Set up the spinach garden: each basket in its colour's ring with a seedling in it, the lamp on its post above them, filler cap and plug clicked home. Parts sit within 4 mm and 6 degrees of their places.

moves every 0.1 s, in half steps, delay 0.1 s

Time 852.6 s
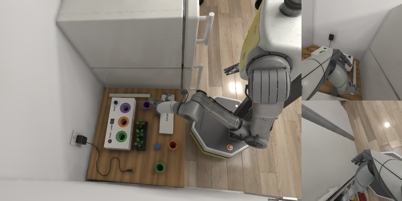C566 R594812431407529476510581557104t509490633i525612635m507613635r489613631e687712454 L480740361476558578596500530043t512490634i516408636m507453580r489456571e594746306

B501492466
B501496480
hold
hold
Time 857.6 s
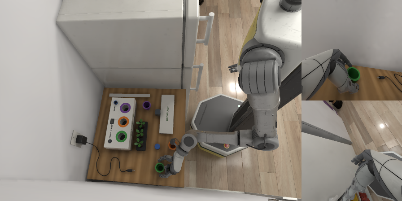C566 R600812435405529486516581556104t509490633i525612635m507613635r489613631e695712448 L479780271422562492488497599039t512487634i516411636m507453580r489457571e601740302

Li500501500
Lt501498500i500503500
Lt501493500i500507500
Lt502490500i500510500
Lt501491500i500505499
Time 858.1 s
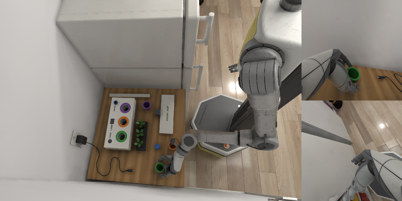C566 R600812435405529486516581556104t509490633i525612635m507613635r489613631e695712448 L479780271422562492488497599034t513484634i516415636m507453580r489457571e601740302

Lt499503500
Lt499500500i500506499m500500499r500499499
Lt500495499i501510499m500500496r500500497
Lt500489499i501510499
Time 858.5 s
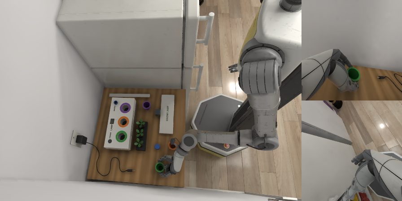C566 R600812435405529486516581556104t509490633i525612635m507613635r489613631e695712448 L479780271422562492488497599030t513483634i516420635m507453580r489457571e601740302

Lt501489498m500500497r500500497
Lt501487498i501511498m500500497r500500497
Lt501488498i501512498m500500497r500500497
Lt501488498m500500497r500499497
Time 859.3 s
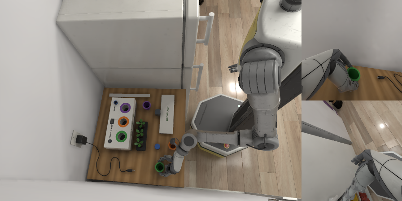C566 R600812435405529486516581556104t509490633i525612635m507613635r489613631e695712448 L479779271422562492488497599028t513481634i516421635m507453571r489456563e601740302

L469420523500504500500t500488498m500499498r500499499e475502483
L449420538499504501500t501488498r500498499e451510488
L434432548499504501500t500488498m500499499
L425444556500506500500t500488498
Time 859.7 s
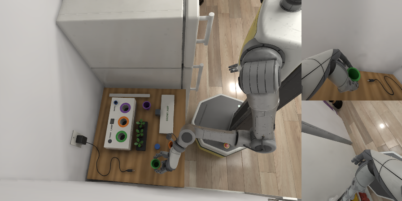C566 R600812435405529486516581556104t509490633i525612635m507613635r489613631e695712448 L473764275422562494490497599028t513481634i516421635m507452568r489454561e596741299

L422452559499506499500t500488498e411522511
L419458562500506500500t500488498e407518513
L418464563500506500500t500488498e406514520
L418470563500508500500t500488498e406510526
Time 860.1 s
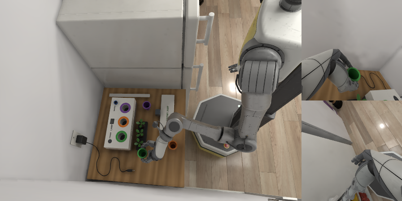C566 R600812435405529486516581556104t509490633i525612635m507613635r489613631e695712448 L457754287421562497494498600029t513481634i516421635m507452568r489453560e578745301

L415474564t500488498e407508529
L415482564499506501500t500488498e409504531
L417492565500508500500t500488498e417500532
L426508557500508500500t500488498e432498530
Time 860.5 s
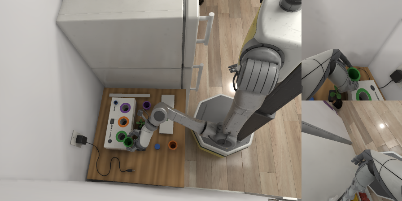C566 R600812435405529486516581556104t509490633i525612635m507613635r489613631e695712448 L440749300421562500498498600029t513481634i516421635m507452568r489453560e558747307

L441520547t500488498e449496527
L465528530501504501500t500488498
L484528515t500488498
L496520504t500488498
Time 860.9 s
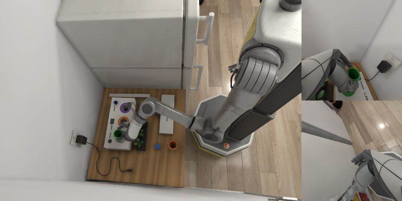C566 R600812436405529486516581556104t509490633i525612635m507613635r489613631e695712448 L426752310421562503502498600029t513481634i516421635m507452568r489453560e547746313

L500508500t500488498
Lt500488498
Lt500488498
Lt500488498
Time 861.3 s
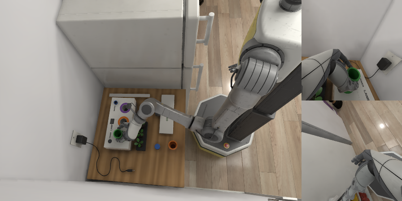C566 R600812435405529486516581556104t509490633i525612635m507613635r489613631e695712448 L426755311421561504503498600029t513481634i516421635m507452568r489453560e547746313

Lt500488498
Lt500488498
Lt500488498
L503498500t500488498
L506498500t500488498
Lt500488498
Lt500488498
L500498500t500488498
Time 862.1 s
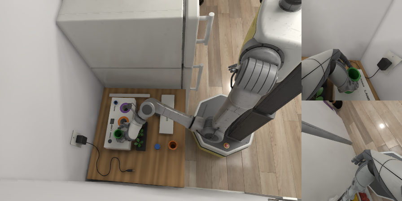C566 R600812435405529486516581556104t509490633i525612635m507613635r489613631e695712448 L426755311421562504503498600029t513481634i516421635m507452568r489453560e548746313

Lt500488498
L501504501t500488498
L504516501t500488498
L506528500500500503500t500488498
L506536500t500488498
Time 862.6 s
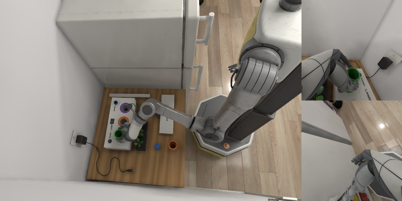C566 R600812435405529486516581556104t509490633i525612635m507613635r489613631e695712448 L426757311421561504503498600029t513481634i516421635m507452568r489453560e548746313

L504538501t500488498
L503532500t500488498e507502495
L503526500t500488498
L500516500t500488498
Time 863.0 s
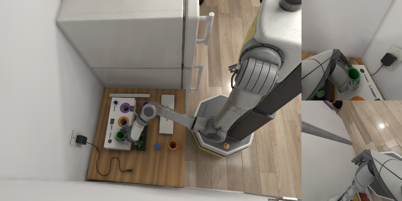C566 R600812436405529486516581556104t509490633i525612635m507613635r489613631e695712448 L427765311420560504503498600029t513481634i516421635m507452568r489453560e550747313

L500510500t500494499i501506499
Lt500501500i500501500
L503500500i500499500
hold
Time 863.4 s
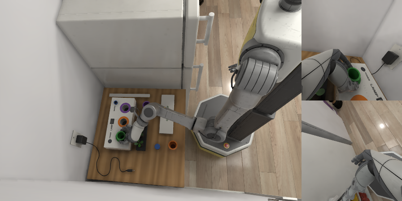C566 R600812435405529486516581556104t509490633i525612635m507613635r489613631e695712448 L427767311420560504503498600031t513482634i516420636m507452568r489453560e551747313

Lt500501500i500499500
Li500499500
Lt499505500i500495500m500500501
Lt499506500i500492500m500501506r500502505
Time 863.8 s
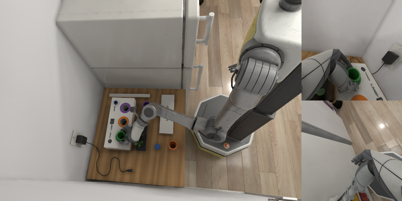C566 R600812435405529486516581556104t509490633i525612635m507613635r489613631e695712448 L427767311421561504503498600033t513484634i516418636m507452568r489453560e551747313

Lt499504500m500502508r500501505
Lt500501500m500501508r500501506
Lm500500506r500501505
Lr500501505
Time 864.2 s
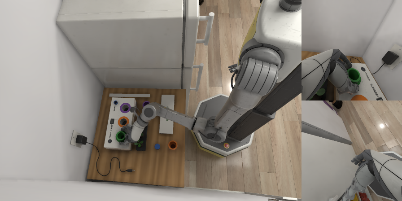C566 R600812435405529486516581556104t509490633i525612635m507613635r489613631e695712448 L427767311420561504503498600040t512488634i516411636m507453577r489455566e551747313

Lm500500502r500502504
hold
Lm500500501
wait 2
L514482499
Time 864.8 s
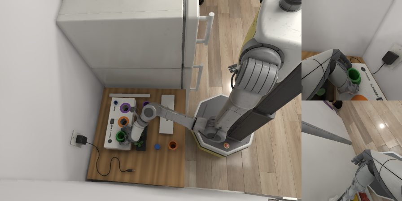C566 R600812435405529486516581556104t509490633i525612635m507613635r489613631e695712448 L427767311421561504503497600040t512488634i516411636m507453580r489457571e551747313

L527464497t500502500i500497500
L541450497
L555444496i500498500e539502487
L576450493e560502482
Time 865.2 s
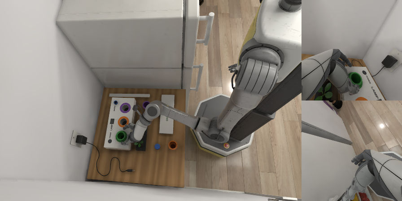C566 R600812435405529486516581556104t509490633i525612635m507613635r489613631e695712448 L433759310421561504503497600043t512489634i516408636m507453580r489457571e554748313

L593462490e578500479
L604476486500502500500e597498480
L607488483e605492479
L607496483e606482467
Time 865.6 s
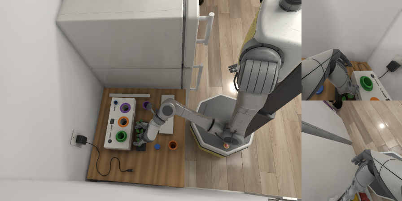C566 R600812435405529486516581556104t509490633i525612635m507613635r489613631e695712448 L452752308421561504504497600043t512490634i516408636m507453580r489457571e570748309

L607502483499500499500e604470448
L607508483499502499500e607464451
L607514483e615460469
L607518483501502499500e618454483
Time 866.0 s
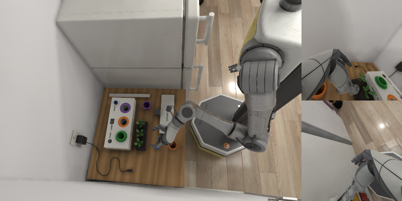C566 R600812435405529486516581556104t509490633i525612635m507613635r489613631e695712448 L475753305421561505504498600043t512490634i516408636m507453580r489457571e592742301

L605522485e618444489
L601528484500502497500e613438492
L597534483e600430480
L581542485e578436476
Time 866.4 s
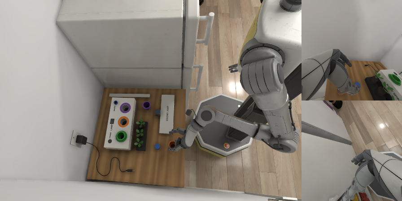C566 R600812435405529486516581556104t509490633i525612635m507613635r489613631e695712448 L497758301422562506505498600043t512490634i516408636m507453580r489457571e616731298

L562548489e556452486
L531544493
L506534497500502497500
L493522499
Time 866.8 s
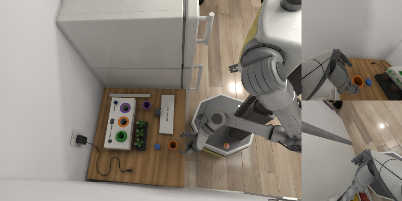C566 R600812435405529486516581556104t509490633i525612635m507613635r489613631e695712448 L508766299422562506506498600043t512490634i516408636m507453580r489457571e628722296

hold
L497504500
hold
hold
